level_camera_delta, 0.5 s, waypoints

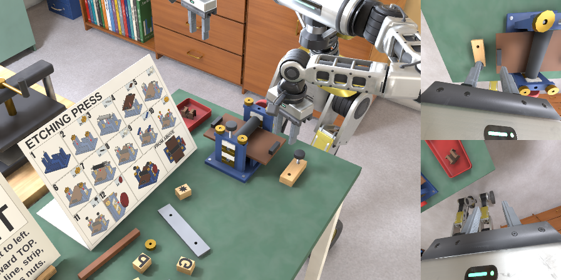R -33 719 1267, 0 100 0, -66 1 75, 48. L 193 794 882, 0 100 0, -63 0 78, 42. Base. Camera 1761, 0 68 73, 100 0 0

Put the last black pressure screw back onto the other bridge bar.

R500500500 L547544500501467499500 B500500500
